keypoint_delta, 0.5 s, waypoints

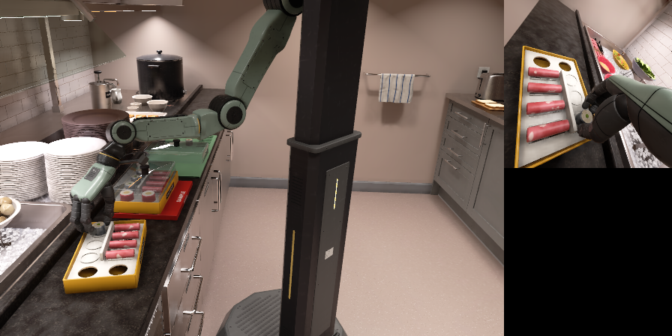R -414 561 960, 0 100 0, -54 0 -84, 35, tips 19 30 149, 31 83 150, 8 84 150, -13 48 75. Base. Camera 1510, 1 37 93, 100 -2 0

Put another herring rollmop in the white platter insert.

R502457520506499504497500499t500499500i500500500m500500500r500500503 B500500500
